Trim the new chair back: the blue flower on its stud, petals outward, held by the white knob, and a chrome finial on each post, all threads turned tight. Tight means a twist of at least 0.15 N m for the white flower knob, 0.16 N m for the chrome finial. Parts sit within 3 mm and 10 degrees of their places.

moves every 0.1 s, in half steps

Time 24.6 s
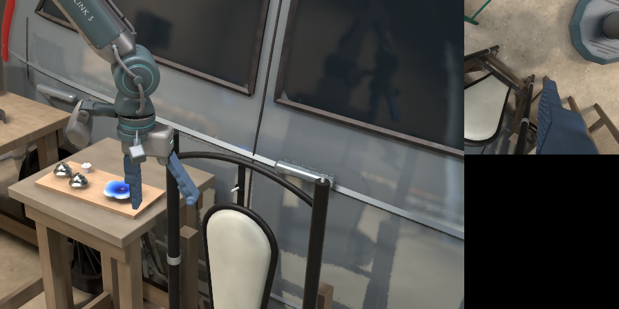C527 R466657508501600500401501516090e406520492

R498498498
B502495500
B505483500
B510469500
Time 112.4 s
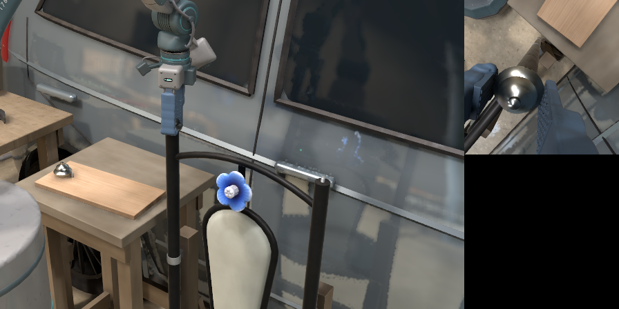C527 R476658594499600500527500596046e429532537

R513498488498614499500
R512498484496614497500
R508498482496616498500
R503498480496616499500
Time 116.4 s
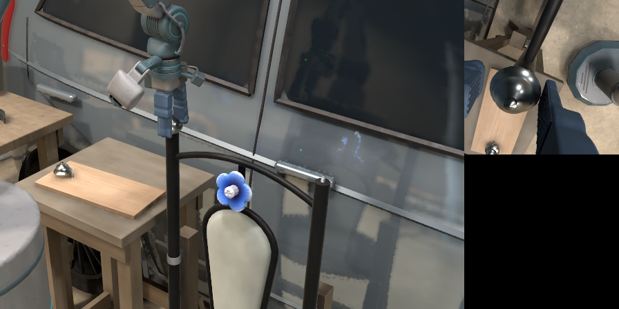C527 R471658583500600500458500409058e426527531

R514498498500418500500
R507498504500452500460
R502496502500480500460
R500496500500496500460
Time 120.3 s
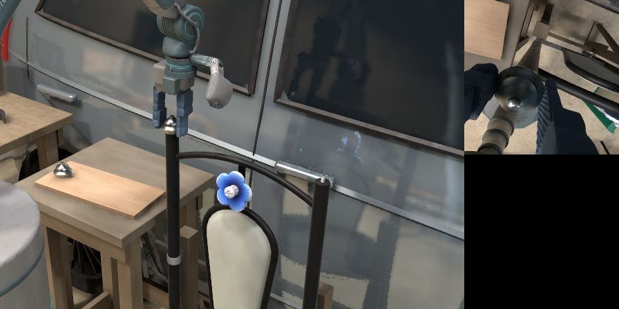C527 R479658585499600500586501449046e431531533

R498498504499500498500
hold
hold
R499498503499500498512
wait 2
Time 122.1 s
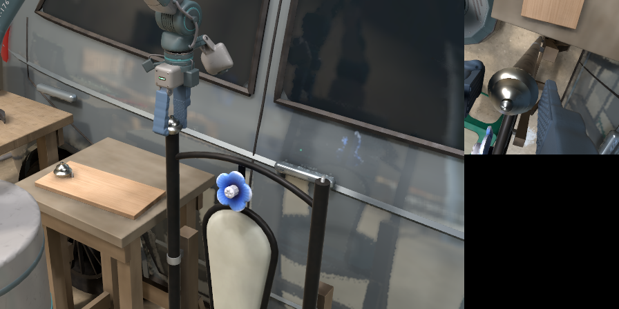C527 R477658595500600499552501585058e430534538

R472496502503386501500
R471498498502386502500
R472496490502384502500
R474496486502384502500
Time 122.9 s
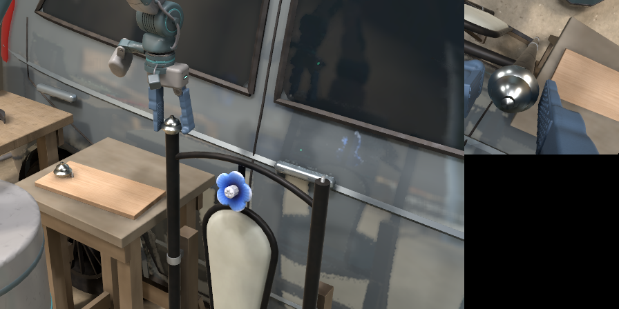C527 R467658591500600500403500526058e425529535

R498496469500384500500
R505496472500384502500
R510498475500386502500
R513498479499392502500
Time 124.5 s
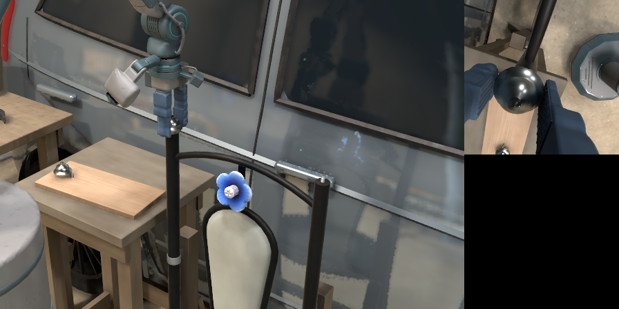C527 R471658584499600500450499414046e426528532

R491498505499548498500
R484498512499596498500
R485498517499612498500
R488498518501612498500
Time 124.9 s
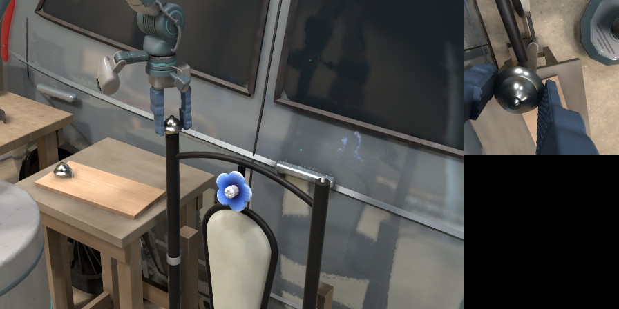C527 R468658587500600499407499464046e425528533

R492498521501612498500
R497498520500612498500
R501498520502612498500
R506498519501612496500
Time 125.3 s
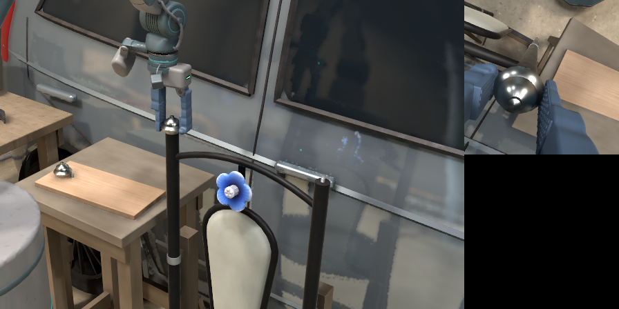C527 R469658592498600499412499547046e426530536

R511498515500614496500
R514498513499614496500
R514498508498612496500
R516498505498612496500
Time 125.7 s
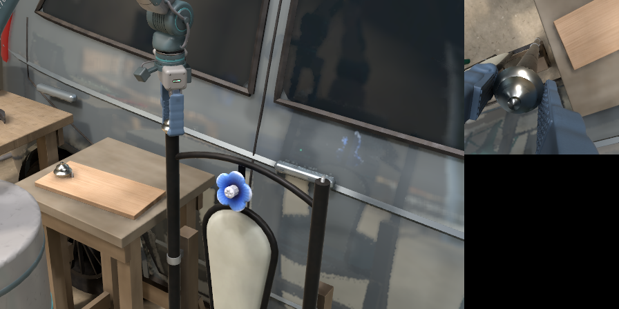C527 R473658594499600500478499597046e428532537

R517498499497612497500
R517498496496614498500
R515498492496614498500
R513498489497614499500
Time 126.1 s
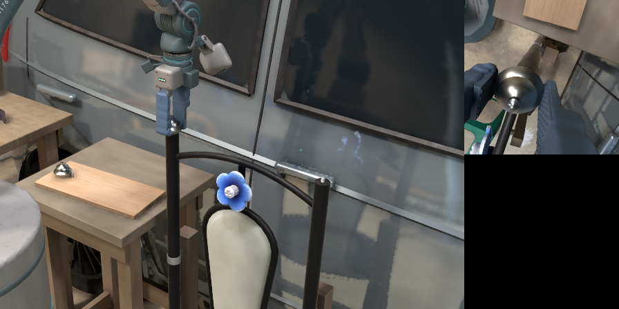C527 R477658593500600501559500581046e430533537

R510498485497614499500
R508498482497614500500
R504498481496612499500
R500498480496612498500
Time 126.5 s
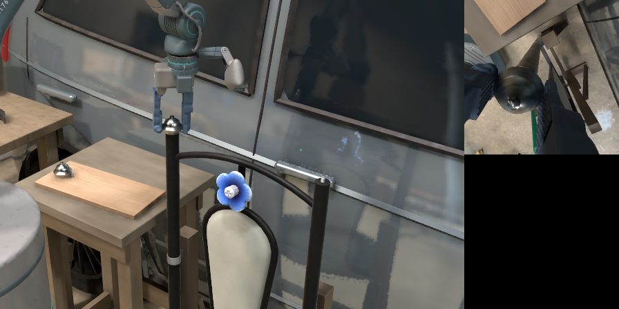C527 R480658589500600500600500509046e431532535

R494498480498614500500
R492498482498606500500
R491498490498566499500
R495498498499524498500
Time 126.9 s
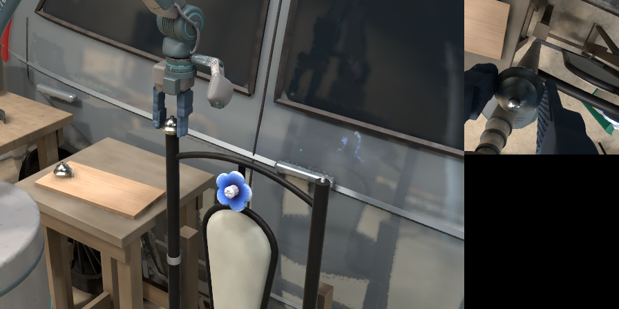C527 R479658586499600500587501450046e431531533

hold
hold
R498498501500500500512
hold
R498498501499500498500
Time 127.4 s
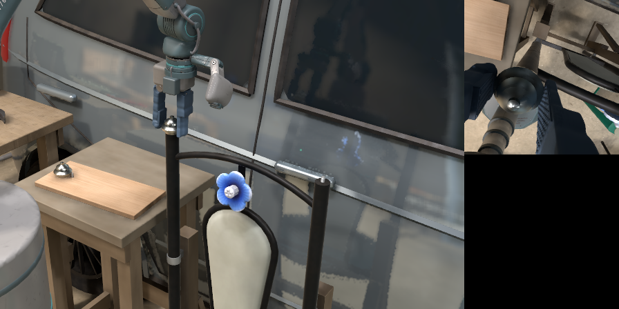C527 R479658586499600500586501449054e431531533

hold
R496496500500496500500
R501496502500476500500
R506496506500452500500
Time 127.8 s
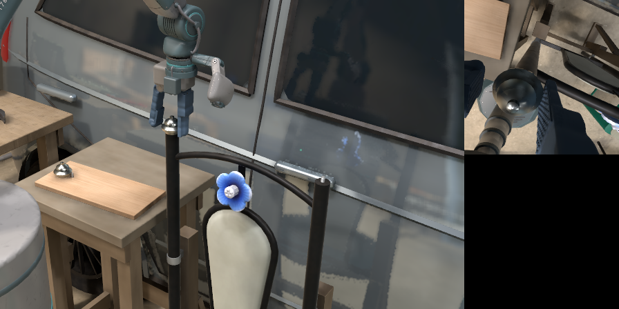C527 R479658586500600499589500455058e431531534

R505498515503420501500
R504498522503394501500
R496498523502384502500
R489496524502382500500
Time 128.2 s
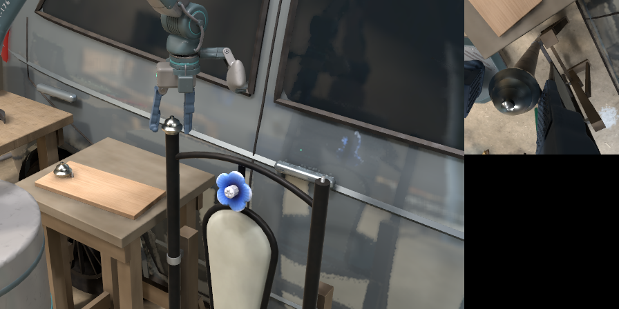C527 R480658591499600499597501526058e432533536

R484496521502382501500
R479498518502384501500
R475498513502384501500
R474496509501382502500
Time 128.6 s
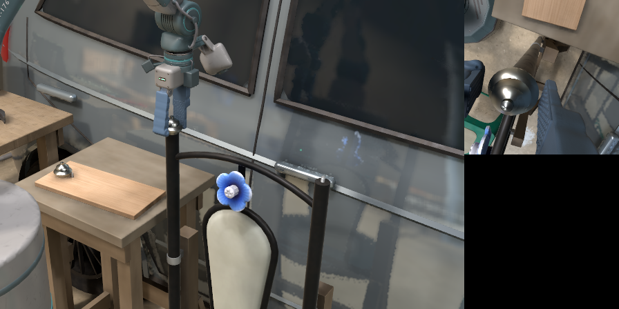C527 R477658595500600499551501586058e430534538

R470496502503382501500
R471498495502382502500
R472496489502384502500
R475496485501384502500
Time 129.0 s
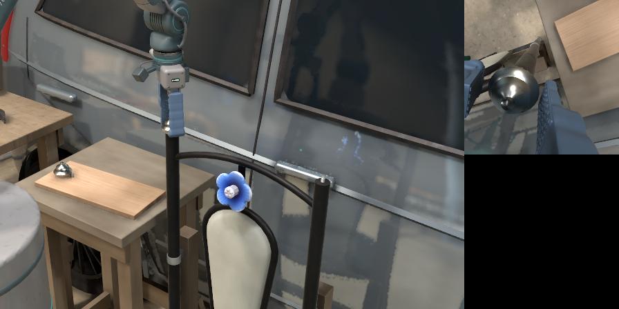C527 R471658595500600500464500593058e427531537

R479496480501382503500
R481498476500382503500
R488498474501382502500
R494498472501382502500
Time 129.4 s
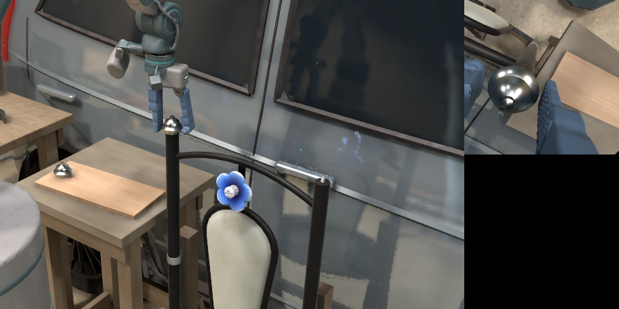C527 R467658590500600500402500520058e425529535

R500496469500384502500
R504496472500384500500
R510498476500382500500
R515498478500382500500
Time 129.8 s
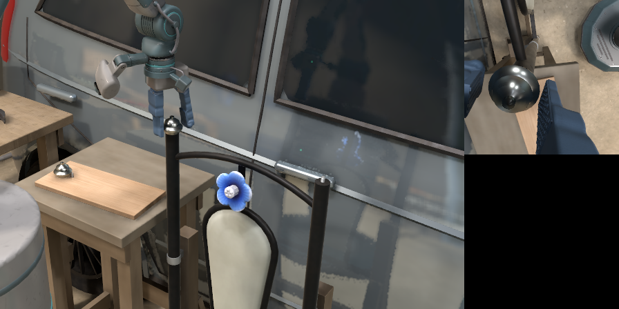C527 R468658585500600500423500436058e425527532

R519498482500382503500
R521496488501388502500
R516496497500418500500
R509498504500454498460
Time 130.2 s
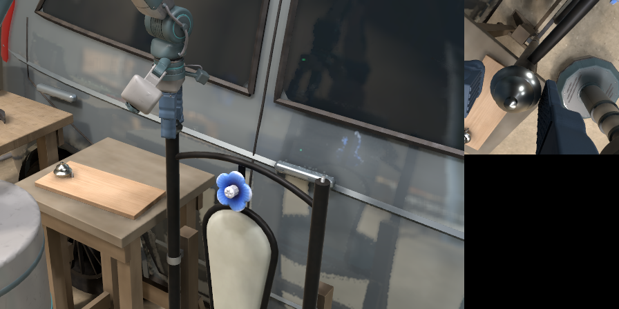C527 R473658582499600500491500400058e428528531

R502498504500480498460
R500498500500494500460
R498496500500500500490
R498496500500502500490
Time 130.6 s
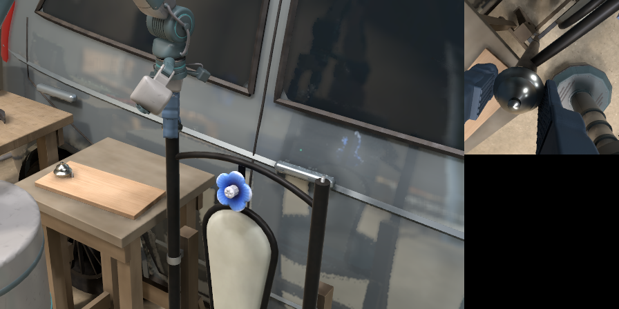C527 R473658583499600499500499400046e428528532

R498496500500502500490
hold
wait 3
R490496502500548498500
R480496504500594498500
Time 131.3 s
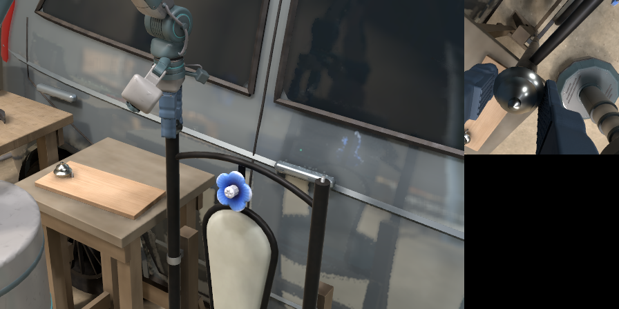C527 R472658583500600499476499403046e428528532

R479498507500612498500
R481498512500612500500
R484498515500612500500
R486498517500612500500
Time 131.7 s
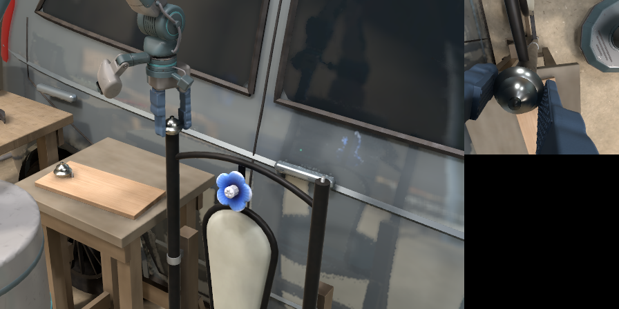C527 R469658586500600499411499454046e426528533

R490498520501612498500
R495498519501610498500
R499498520500610498500
R503498518500612498500
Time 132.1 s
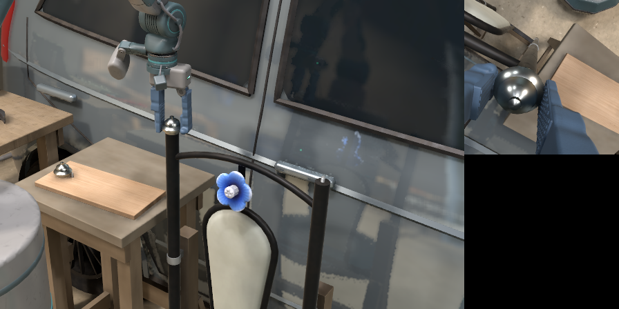C527 R468658591499600499407499536046e426530535

R507498517501612496500
R510498515500610496500
R513498510499610496500
R515498507498612496500
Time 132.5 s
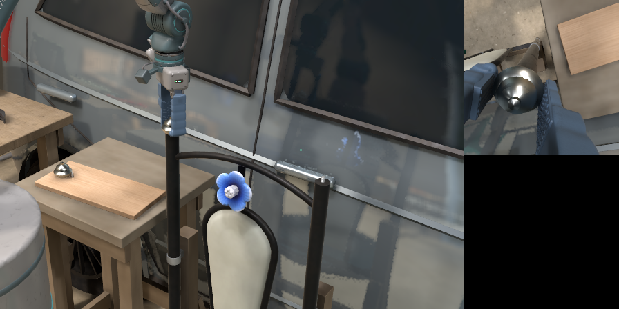C527 R472658594499600501465499594046e427531537

R517498502497612496500
R517498498497612497500
R516498494496612498500
R515498491496612499500
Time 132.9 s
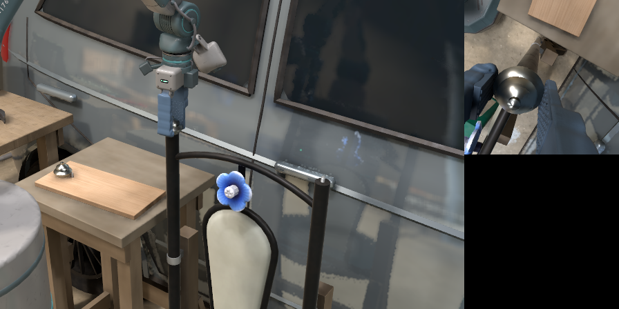C527 R477658594500600501547500588046e430533537

R512498487497612499500
R509498484497612499500
R505498483497612500500
R502498482497606501500
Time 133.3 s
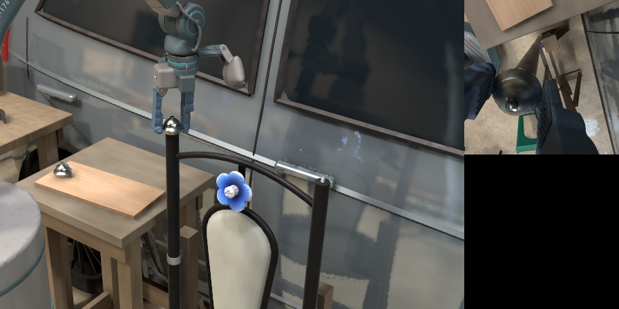C527 R479658591500600500597500525048e431533536

R497498484498570499490
R496496489498526500490
R496498494498504500490
R496498496498500500490
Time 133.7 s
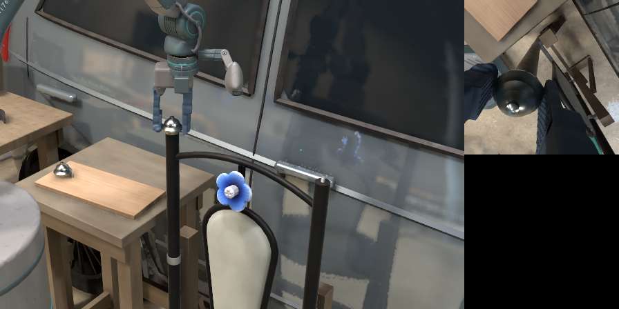C527 R480658589500600500600500505046e431532535

R496498496500500500490
hold
hold
hold
hold
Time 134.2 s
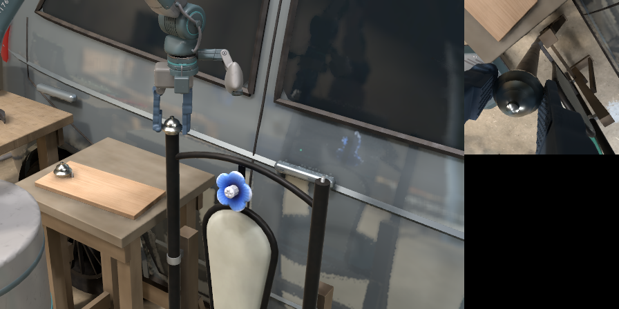C527 R479658589500600500600500505046e431532535

R496498492500514500500
R496498490500526500500
R496498490498522500500
hold
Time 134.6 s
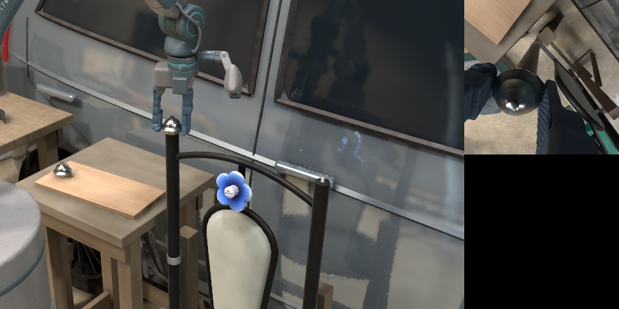C527 R480658588500600500600500494047e431532535

hold
R496498498500504500515
hold
hold
hold
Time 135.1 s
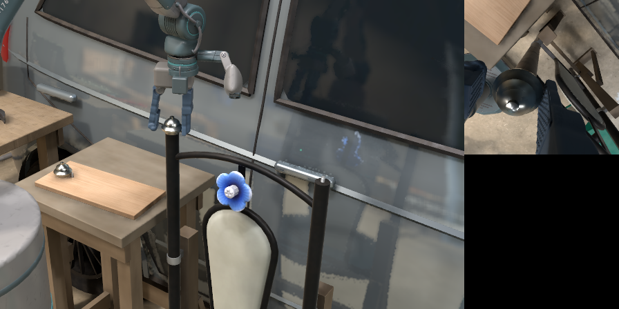C527 R480658588500600499600500492056e431532535

R496496498
R498492498
R500486498
R502478498
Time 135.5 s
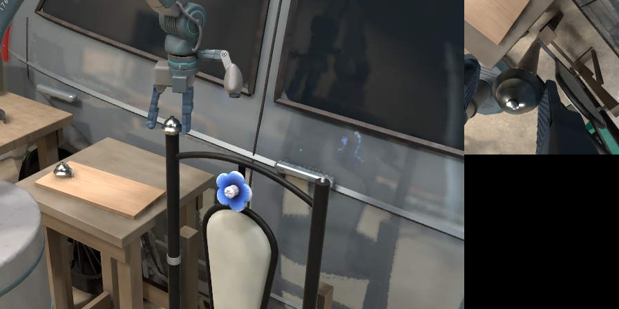C527 R480657588500600499600500491062e431532534

R502472498
R500456498500496500500
R498438500502488500500
R488428503504454502500
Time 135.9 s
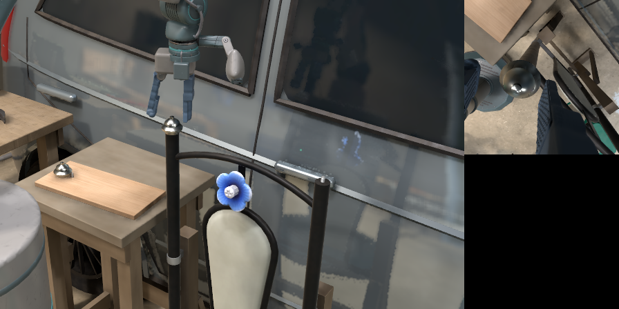C527 R480648588500600500600500496062e428528531

R476430511504416502500
R458450523504398500500
R438476531504396501500
R415506541502396501500
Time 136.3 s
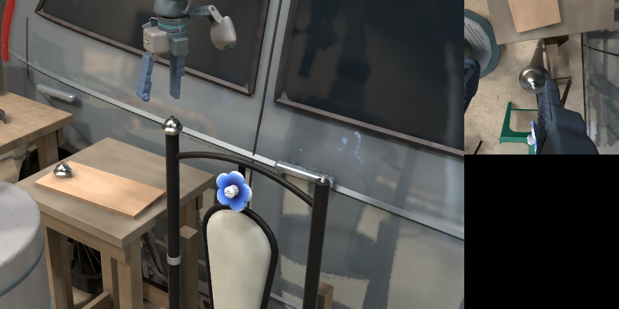C527 R474638592499600502585500553062e422524529

R401530547500398500500
R395548547500400500500
R397556545500400500500
R400562543500398500500
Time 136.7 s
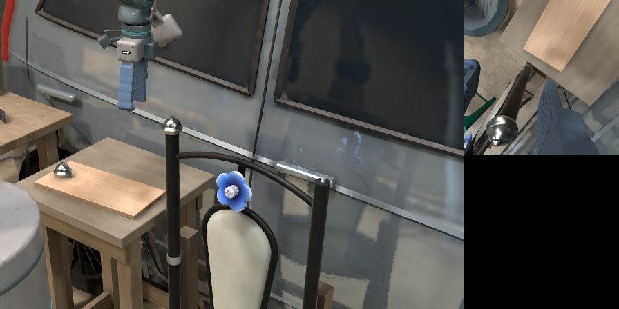C527 R450648604499600500514500599062e414526537

R407568541500398502500
R411570540502398504500
R414572541501398504497
R415574541501396503500
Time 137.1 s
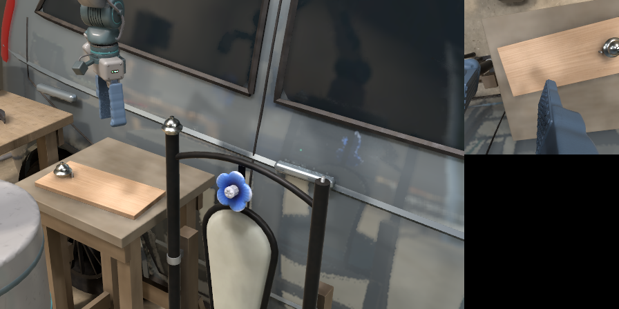C527 R433661612499600498448501585062e408533550

R413576539502396504500
R411576538501398504500
R411576538502398503500
R411578537503396503500
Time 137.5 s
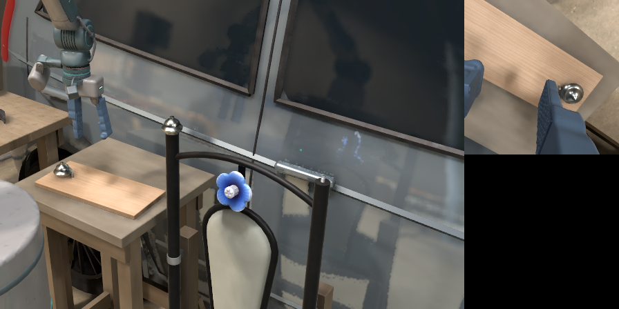C527 R411681623499600497401500513059e400545562

R414576536505400503500
R426566532504412502500
R440554526503428503500
R456538516504448502500
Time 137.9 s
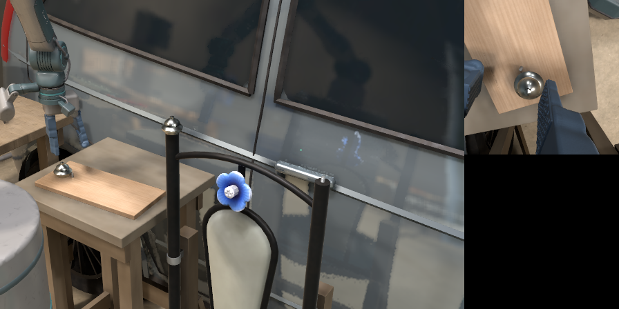C527 R396694629500600498411499454059e391557572

R471526511503466502500
R485510504502482501500
hold
R501498498
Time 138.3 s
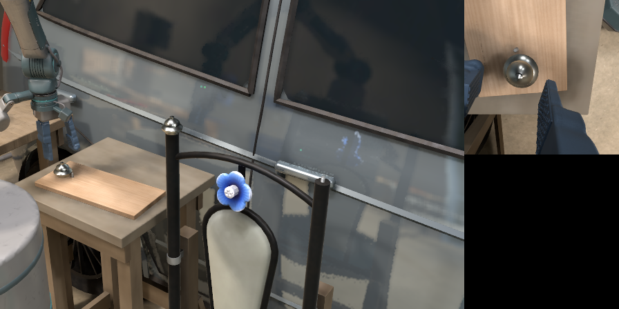C527 R391700631500600499424500435059e388560573

hold
R501500498
R501506498
R501518498
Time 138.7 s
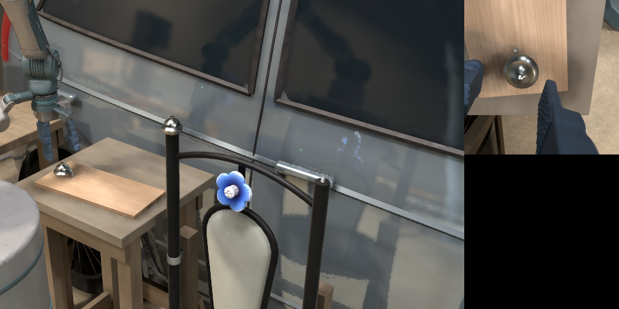C527 R391701632500600499424499435059e388561574

R501528498
R500536500
R500538500
R501538498
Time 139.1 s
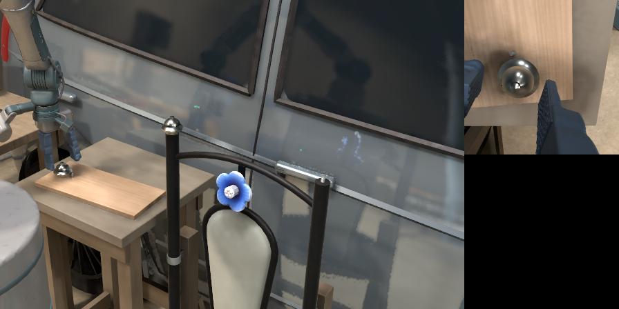C527 R391707632500600499424499435059e388567577

R501532498
R501524498
R503512500
R506506502502500501460
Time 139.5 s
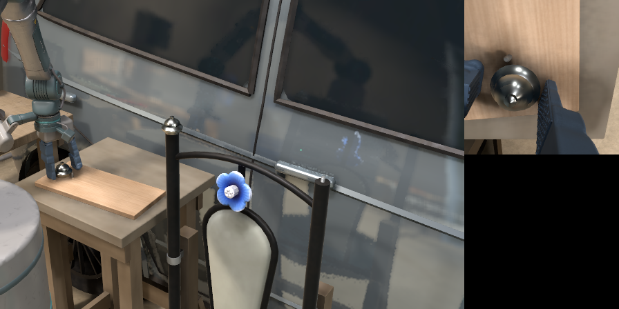C527 R391714632500600499424499435059e389571578

R504500501502500501460
R501498498500500500460
hold
R500498497500500500460
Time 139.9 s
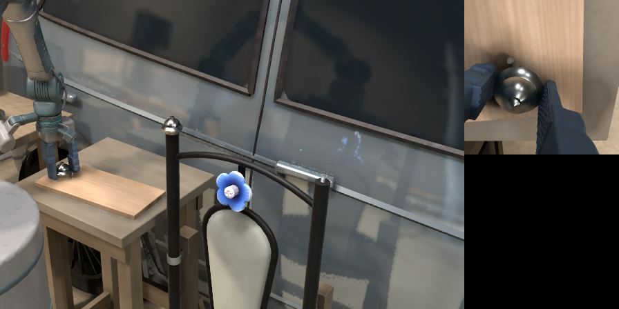C527 R392715632500600500424499435047e389572579

R500498497500500500490
R501498498500500500490
R501498498500500500490
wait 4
R500486497
R501472498500498500500
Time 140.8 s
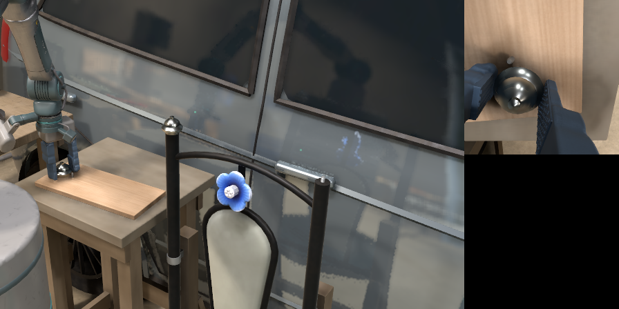C527 R392714632500600499424499435046e389571578

R513446497500494500500
R528424498500488500500
R545402494499482502500
R560390488497478500500
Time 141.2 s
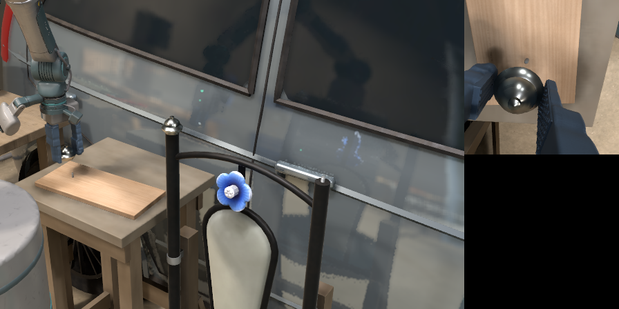C527 R397699632499600500430499429046e393560573

R572388487497476500500
R580394483497478500500
R589406482500480500500
R598414482502484499500
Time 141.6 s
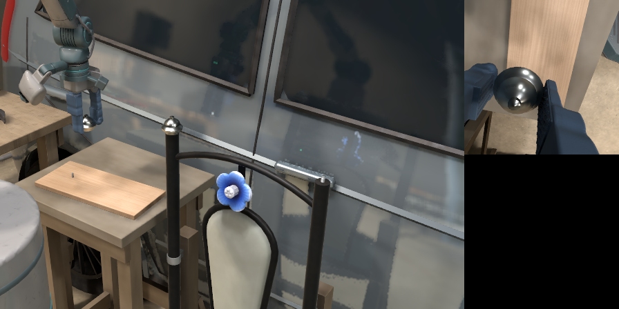C527 R414676629499600499443499418046e401545562

R606424480502486499500
R611432478502488499500
R614440475502488499500
R614444473503490498500
